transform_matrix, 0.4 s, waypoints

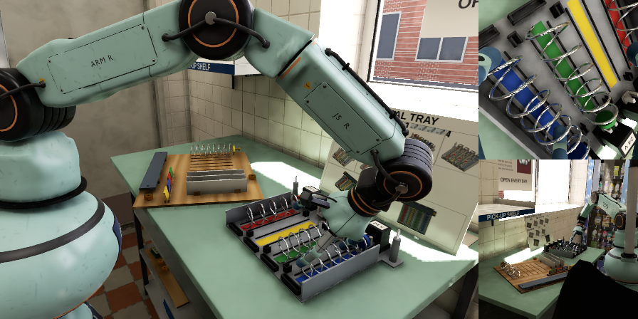R 438 -297 74, -3 58 -81, 91 36 22, 129, tips 0 -69 147, 69 40 146, -59 37 147. Base. Camera 8 -653 451, 52 78 -35, 83 -56 0
matrix: -0.419 0.907 -0.031 0.438 0.730 0.357 0.583 -0.297 0.540 0.221 -0.812 0.074; gripper: 0.129; thumb: 0.000 -0.069 0.147; index: 0.069 0.040 0.146; middle: -0.059 0.037 0.147
base: 0.000 0.000 0.000

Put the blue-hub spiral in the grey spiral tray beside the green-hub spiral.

matrix: -0.416 0.909 -0.036 0.437 0.735 0.359 0.575 -0.297 0.535 0.213 -0.817 0.073; gripper: 0.130; thumb: 0.000 -0.073 0.146; index: 0.068 0.040 0.146; middle: -0.056 0.035 0.150
